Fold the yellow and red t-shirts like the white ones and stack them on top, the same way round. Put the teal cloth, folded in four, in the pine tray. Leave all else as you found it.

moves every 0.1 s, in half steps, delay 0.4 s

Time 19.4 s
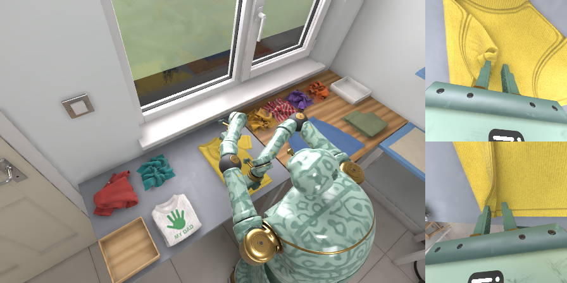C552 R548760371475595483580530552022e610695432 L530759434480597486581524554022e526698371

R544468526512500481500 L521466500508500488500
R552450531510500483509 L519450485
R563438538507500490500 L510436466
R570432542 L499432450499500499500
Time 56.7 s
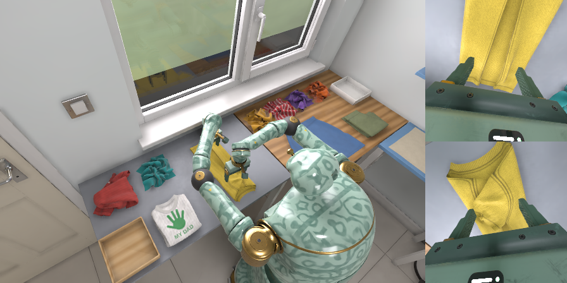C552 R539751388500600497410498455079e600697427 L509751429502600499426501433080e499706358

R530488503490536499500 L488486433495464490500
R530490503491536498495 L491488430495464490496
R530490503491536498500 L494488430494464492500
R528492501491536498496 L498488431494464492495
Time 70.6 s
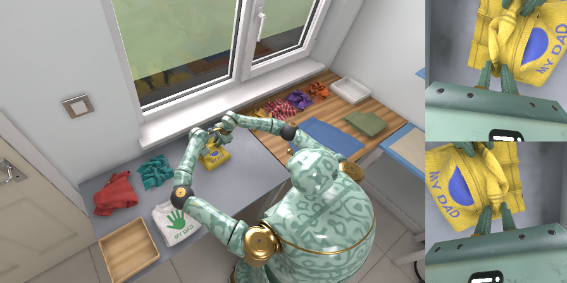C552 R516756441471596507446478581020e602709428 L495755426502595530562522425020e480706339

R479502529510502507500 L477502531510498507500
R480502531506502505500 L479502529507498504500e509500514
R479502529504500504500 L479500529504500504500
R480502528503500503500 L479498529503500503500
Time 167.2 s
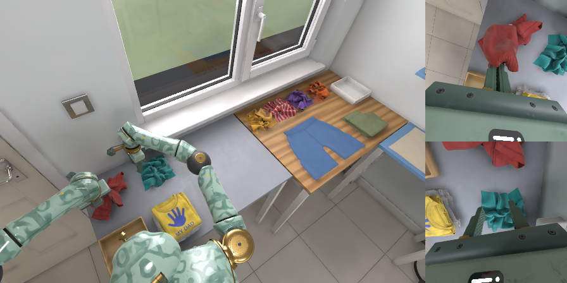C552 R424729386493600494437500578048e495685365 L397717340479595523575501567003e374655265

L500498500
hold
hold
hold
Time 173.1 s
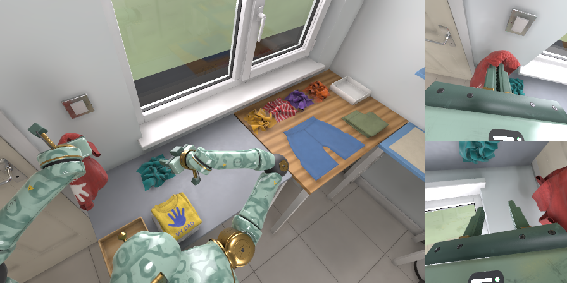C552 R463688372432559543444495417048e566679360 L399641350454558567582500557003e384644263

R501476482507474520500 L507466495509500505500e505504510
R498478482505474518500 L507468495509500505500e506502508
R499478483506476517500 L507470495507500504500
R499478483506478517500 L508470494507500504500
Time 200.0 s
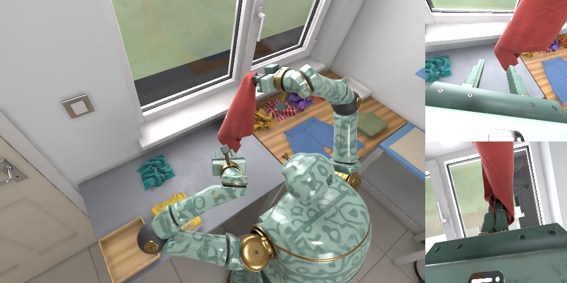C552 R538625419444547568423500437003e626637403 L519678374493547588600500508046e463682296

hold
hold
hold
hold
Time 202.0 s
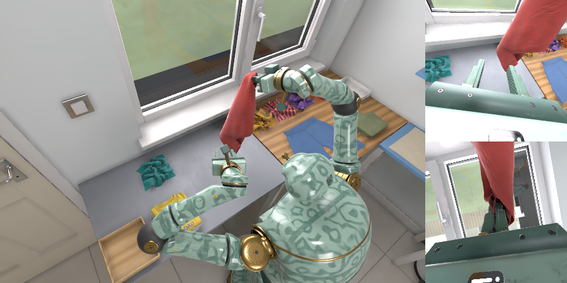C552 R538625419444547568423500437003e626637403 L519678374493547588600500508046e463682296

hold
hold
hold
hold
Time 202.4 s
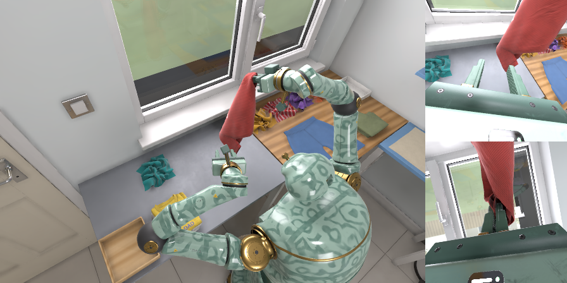C552 R538625419444547568423500437003e626637403 L519678374493547588600500508046e463682296

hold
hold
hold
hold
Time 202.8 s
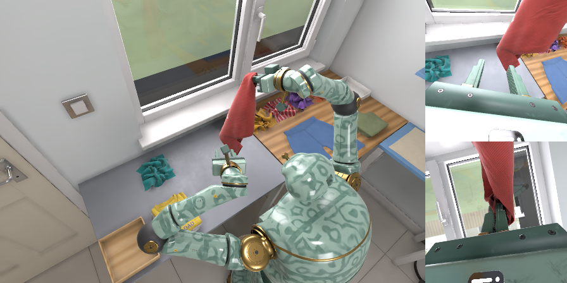C552 R538625419444547568423500437003e626637403 L519678374493547588600500508046e463682296

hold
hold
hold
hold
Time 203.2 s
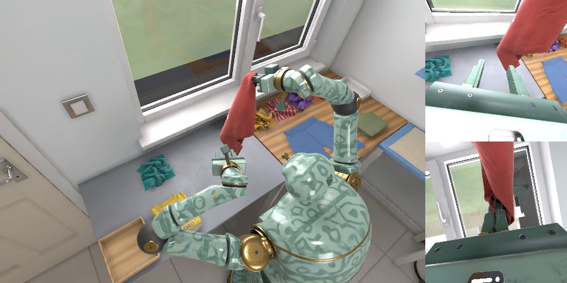C552 R538625419444547568423500437003e626637403 L519678374493547588600500508046e463682296

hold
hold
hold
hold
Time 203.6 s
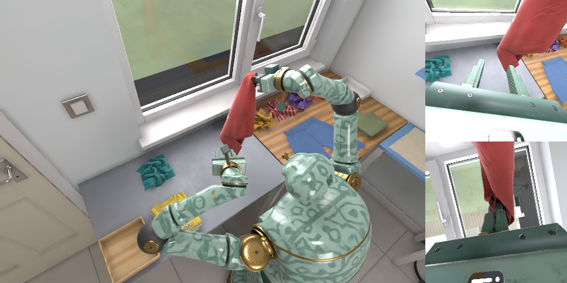C552 R538625419444547568423500437003e626637403 L519678374493547588600500508046e463682296

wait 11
R501498499503498497500
R501498499505496494500
R501498499507494493500
R501498499508494491500
R501498499509492490500
R500498497509492487500
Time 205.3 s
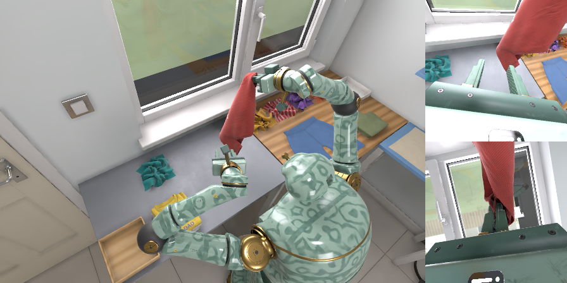C552 R538625419444547568423501436003e626637403 L519678374493547588600500508046e463682296

R501498499511490485500
R501498499512490484500
R503498500513490485500
R501498499515488484500e497502503
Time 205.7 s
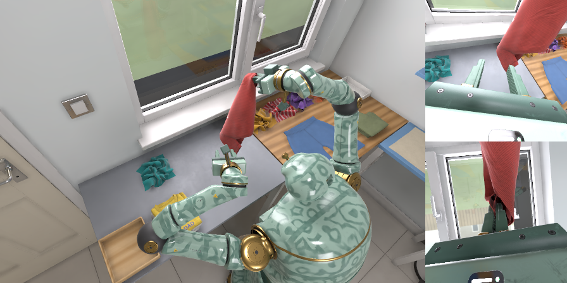C552 R538625419443546568427510432003e627637403 L519678374493547588600500508046e463682296

R501498499515488481500
R500498500515486481500e494504503
R500496500515486481500
R500498500516486479500
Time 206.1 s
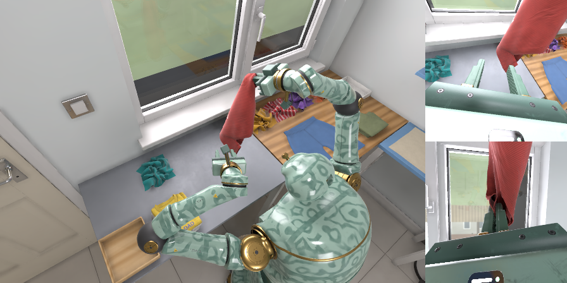C552 R538625419444546568434525429003e627636402 L519678374493547588600500508046e463682296

R501496499519486479500 L501498499501502501500
R503498497519486479500
R501498499517484478500e499500501 L501500499500500500500
R501498499519484476500e495504506
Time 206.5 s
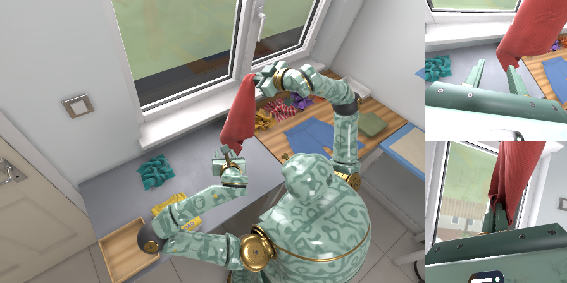C552 R538625419444547568446541427003e627637402 L519678374493547588600500508046e463682296

R501498499520484475500
R501498499520484475500
R501496499520482475500
R501498499519482476500
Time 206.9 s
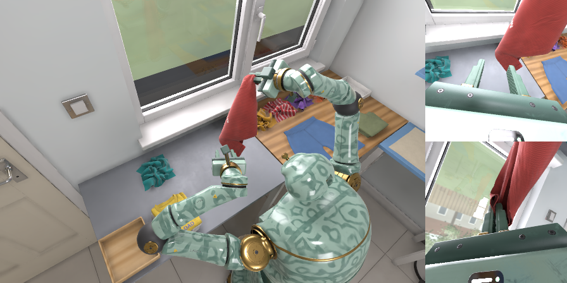C552 R538625419443546568462559428003e627636402 L519678374494547588600500507046e463682296

R501496499520482475500e497500500 L500498500
R501496499520484475500e493504505
R500498497520484475500
R501498499520482475500
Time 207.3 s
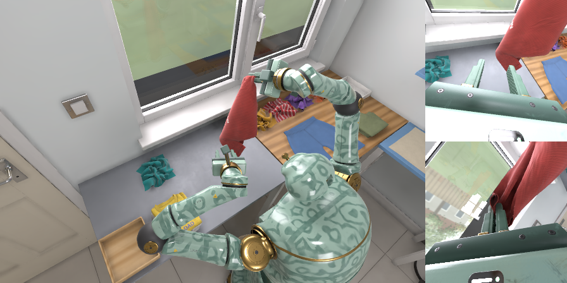C552 R538625419444546568482574435003e627636401 L519678374494547588600500507046e463682296

R501498499521482473500
R500498500521482473500e497502500
R500496500520484475500
R500498500520484475500e494502503
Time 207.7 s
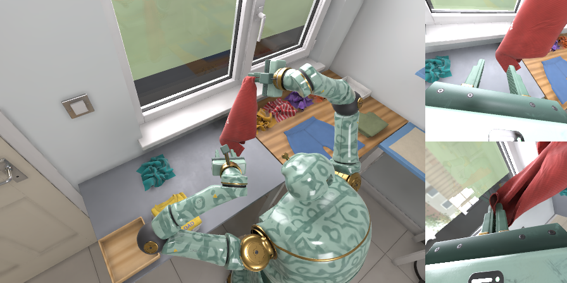C552 R538624419444546568504584446003e627636402 L519678374494547588600500507046e463682296

R501496499520484475500
R501498499520482475500
R500498500519482476500
R499498501519484476500e497502500
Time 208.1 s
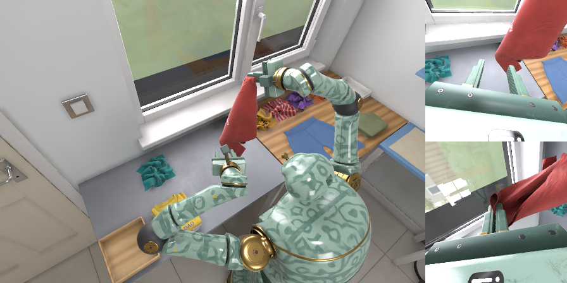C552 R537624419444546569526588461003e627636401 L518678374494547588600500507046e463682296

R500496500519484476500
R500498500517484478500e494504503
R500498500517486478500
R499498501517486478500
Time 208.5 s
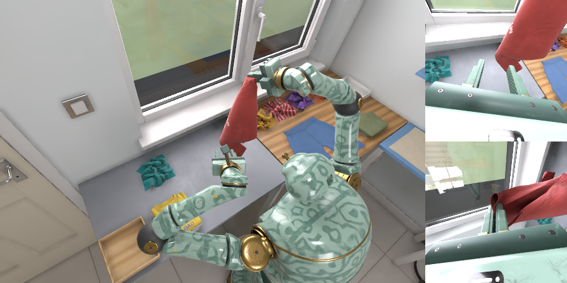C552 R537624420443546568545587479003e627636401 L519678374494547588600500507046e463682296

R500496500517486478500
R500498500516486479500
R500498500515486481500e497502503
R499498501515486481500e492506509
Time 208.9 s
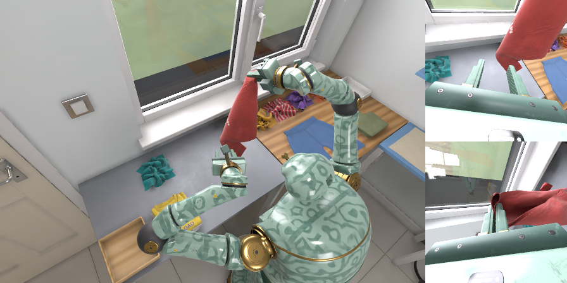C552 R537624420444547568561579496003e626637401 L519678374494547588600500507046e463682296

R499498501516488482500
R500498500515490484500
R500498500513490485500
R500498500511490485500
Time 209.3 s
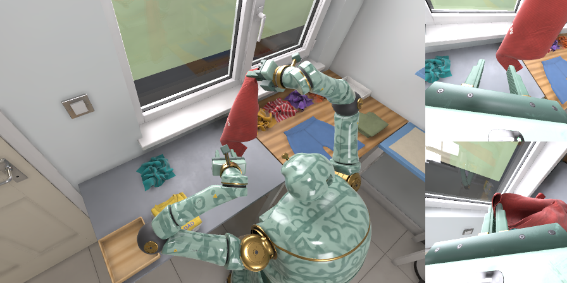C552 R537623420444547568571569511003e626636401 L519678374494547588600500507046e463682296

R500498500511490485500
R500498500509490487500
R500498500509492490500
R500498500509494490500
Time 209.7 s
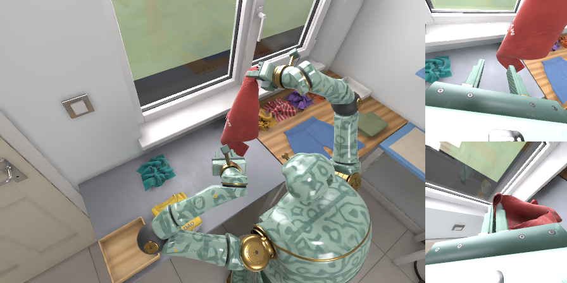C552 R536623421444546569577559524003e625636401 L519678374494547588600500507046e463682296

R501498499508494491500
R501498499507494493500
hold
hold
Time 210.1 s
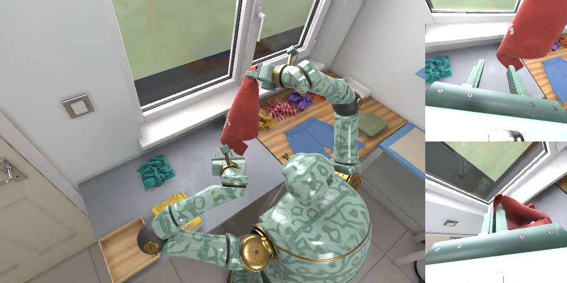C552 R536623421444546568580550533003e626636401 L519678374494547588600500507046e463682296

hold
hold
hold
hold
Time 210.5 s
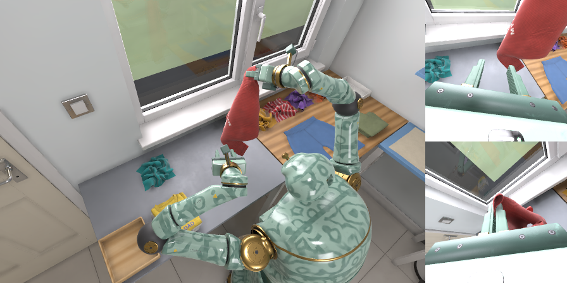C552 R536623421443546568581545537003e626636400 L519678374494547588600500507046e463682296

R501498499
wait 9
R501500501497502500500
R501502501494504500500
R499504501492506500500
R499504501490506502500
R499504501487508502500
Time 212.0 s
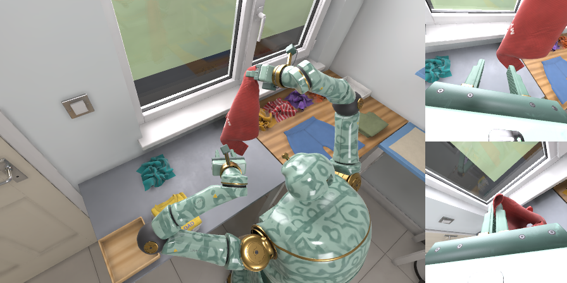C552 R536623421443546568581545537003e626636400 L519678374494547588600500507046e463682296

R499506501487508502500
R499508501486508504500
R499508501485510502500
R499508504483512504500
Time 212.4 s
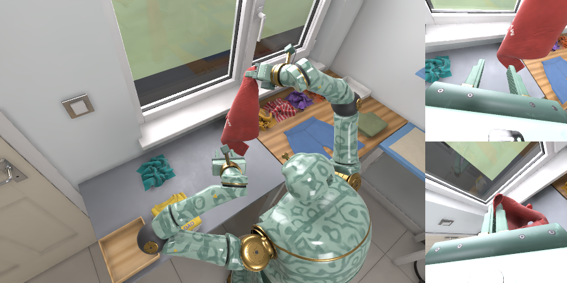C552 R536624422446550568582547531003e624635400 L519678374494547588600500507046e463682296

R497508503483512504500
R499508504482512502500
R500508503479512502500
R499508501480512504500
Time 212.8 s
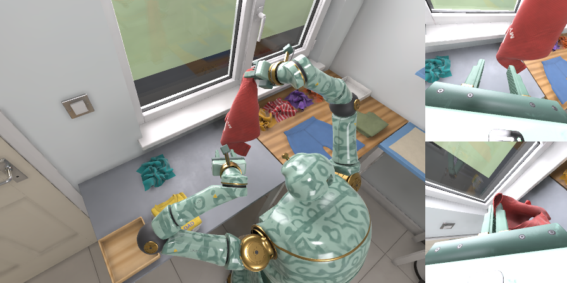C552 R535626423449556565583551521003e622635398 L519678374494547588600500507046e463682296

R497510503480514504500
R497510503478514504500
R497508503476514505500
R499508501475516504500
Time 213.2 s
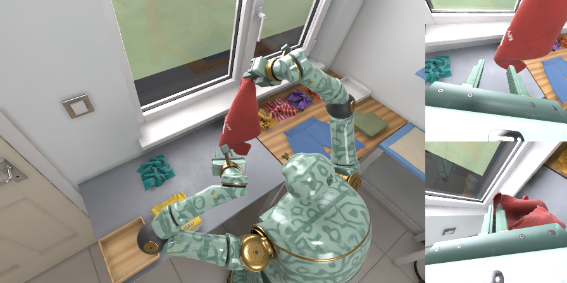C552 R535627424454564561583555506003e618635396 L519678374494547588600500507046e463682296

R499510501475516504500
R497508500478518507500
R497506503481522509500
R499504504484526512500
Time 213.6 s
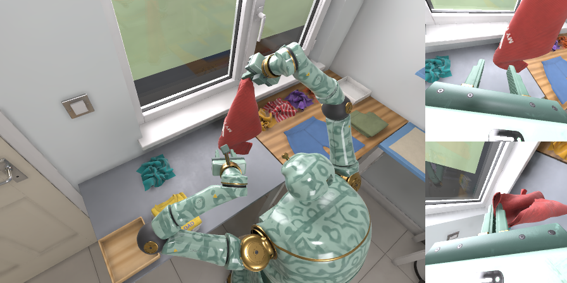C552 R534630424457572555582557489003e614636394 L519678374494547588600500507046e463682296

R497504506485528513500
R499504504487528515500
R499504504485530516500
R499504504485532516500
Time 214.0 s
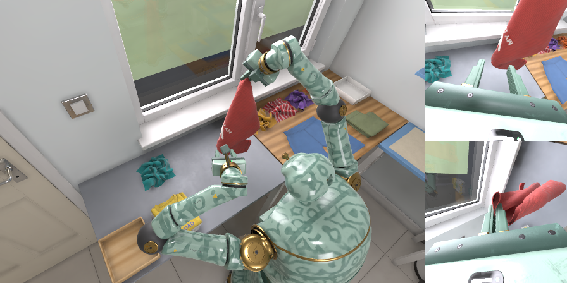C552 R534631425461579548576557469003e608637392 L519678374494547588600500507046e463682296

R499504504485532516500
R499504504485530516500
R499504504484530518500
R499504504484532518500
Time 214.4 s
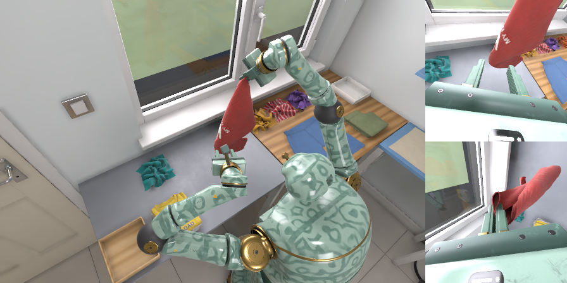C552 R533633426462580547561560448003e607637391 L519678374494547588600500507046e463682296

R499502504485532516500
R500502503485532516500
R500502503485530516500
R500502503485530516500
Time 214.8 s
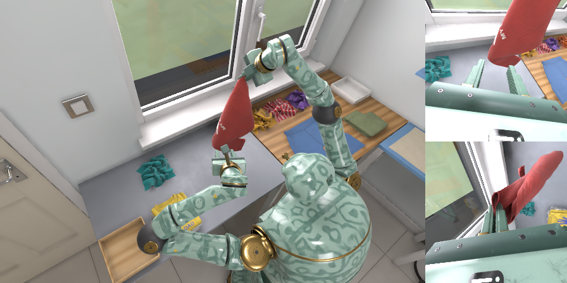C552 R533634427463581546540558429003e605638392 L519678374494547588600500507046e463682296

R499502504485530516500
R497500503487530518500
R499500501487532518500
R499500501485532516500
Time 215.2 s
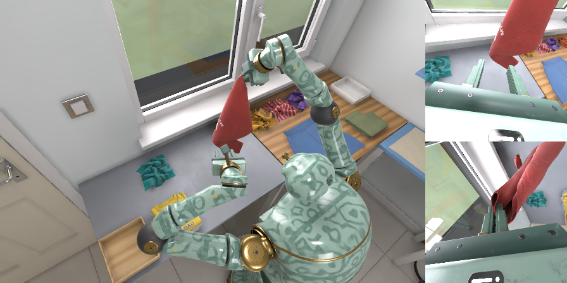C552 R532635428464582545516553417003e604639391 L519678374494547588600500507046e463682296

R499502501485532516500
R499502501487530518500
R500500503488530516500
R500500500488530516500
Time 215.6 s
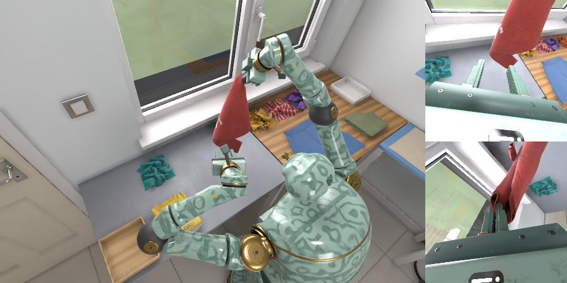C552 R532635429464582544490544411003e603640392 L519678374494547588600500507046e463682296

R499500499488530516500
R500500500488530516500
R500500503487528515500
R499500501488526513500
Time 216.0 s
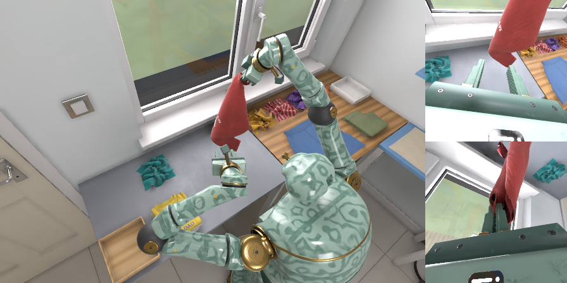C552 R531636430463582544466532412003e602640392 L519678374494547588600500507046e463682296

R499500499491526513500
R500498500491526513500
R501498501489524515500
R500500500489522512500
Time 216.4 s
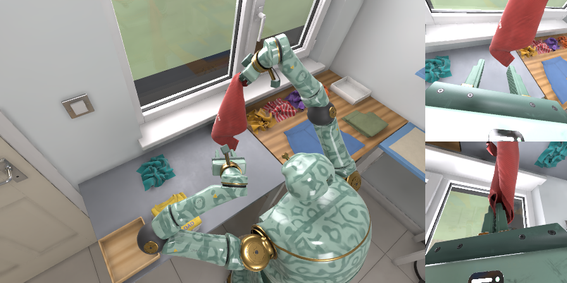C552 R531636430463582544444518419003e601641392 L519678374494547588600500507046e463682296

R500500500489522512500
R500500500491522510500e494508500
R500498500493520510500
R500498500493518510500
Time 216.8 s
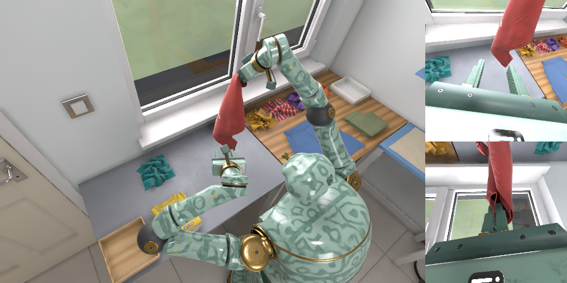C552 R530636431463582544429506430003e601641392 L519678374494547588600500507046e463682296

R501498499495516509500
R501498499493514507500
R500500500493512507500
R500500500495512506500
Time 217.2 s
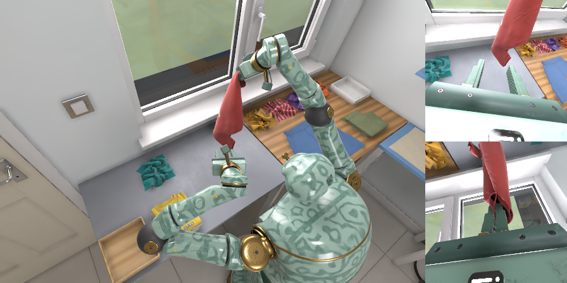C552 R530637431464582544419496441003e600642392 L519678374494547588600500507046e463682296

R503498500496510504500
R501498499
hold
hold
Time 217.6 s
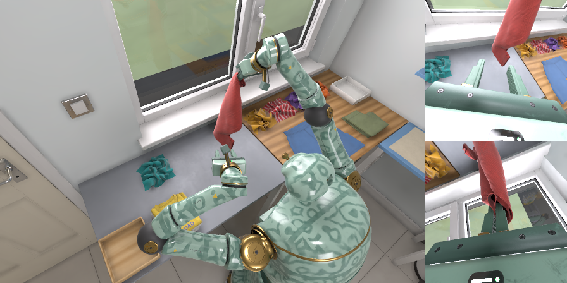C552 R530637431463582544414488450003e600642392 L519678374494547588600500507046e463682296

R501498499
hold
hold
hold
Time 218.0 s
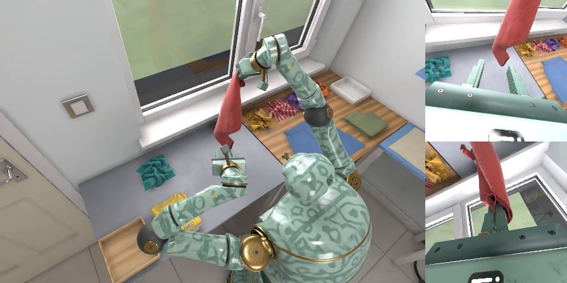C552 R530637431464582544412486455003e599642391 L519678374494547588600500507046e463682296

R501500499 L501500499
hold
Re509496514 Le501496496
R501496499 L500498500
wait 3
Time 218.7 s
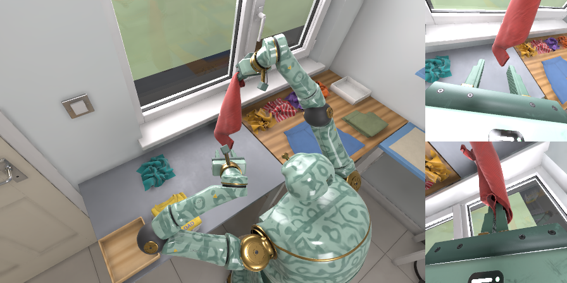C552 R530637431464582544412486454003e600642392 L519678374494547588600500507046e463682296

hold
hold
hold
hold
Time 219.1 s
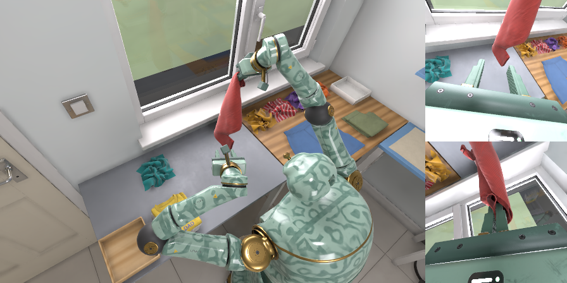C552 R530637431464582544412486454003e600641393 L518678374494547588600500507046e463682295

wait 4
R501500499 L501498499
Re509496511 L501494499e501492496
R500500500 L501490499e502488491
Re511494512 L503486497e502482489
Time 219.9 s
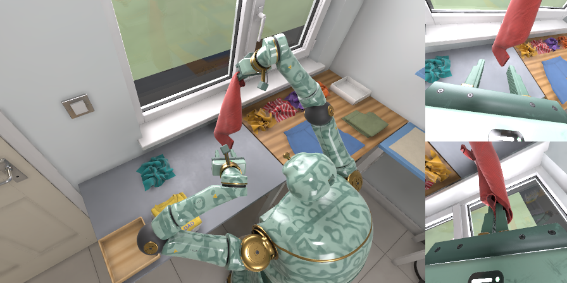C552 R530637431464582544412486454003e600641393 L518678374494547588600500507046e463682295

L503484497e502482489
Re515490516 L501480499e505478488
R503500500 L501476499e505476488
Re515488516 L501472499e506474487
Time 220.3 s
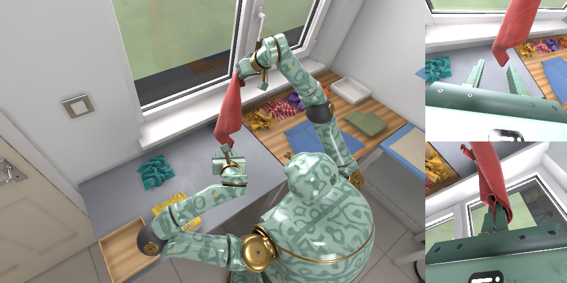C552 R530637431464582544412486454003e601641394 L519677374494547588600500507046e463680295

Re515488516 L501470499e506472487
Re516484515 L503466497e506468487
Re516486515 L501464496e506466487
Re515484513 L501462499e509464487
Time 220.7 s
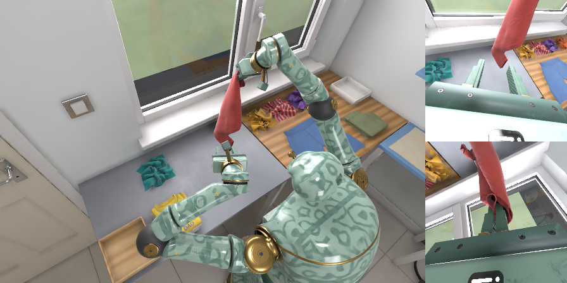C552 R530637431464582544412486454003e604639397 L519672374494547588600500507046e464676292

Re515484513 L500460500e509462487
R503498500e515484513 L501458499501500501500e509460487
Re513484512 L501454499e509458487
R501498499501502501500e515484511 L501454499e508458488
